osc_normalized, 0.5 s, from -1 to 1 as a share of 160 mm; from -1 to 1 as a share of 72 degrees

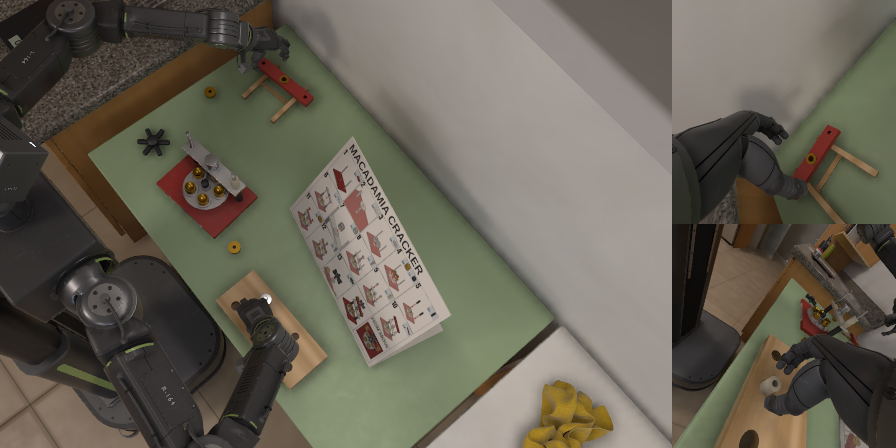R 257 -323 60, 0 0 -100, 19 98 0, 37, tips 12 13 105, 20 62 106, 6 63 105, -8 34 56, -18 33 50. L 680 105 152, 0 0 -100, -98 21 0, 58, tips 12 -4 105, 20 -75 105, 6 -75 106, -8 -34 55, -18 -33 50. Base. Camera 155 -612 1550, 25 21 -94, 74 -67 4

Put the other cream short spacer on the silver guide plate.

[0.000, -0.001, -0.055, -0.002, -0.003, 0.000, 0.59, 0.001, 0.051, 0.000, 0.000, -0.065, 0.000, 0.000, -0.049, 0.000, 0.000, 0.000, 0.000, 0.000, 0.000, 0.000, 0.000, 0.000, 0.000, 0.000, 0.000, 0.000, -0.44, 0.000, 0.000, 0.000, 0.000, 0.000, 0.000, 0.000, 0.000, 0.000, 0.000, 0.000, 0.000, 0.000, 0.000, 0.000, 0.000, 0.000, 0.000]
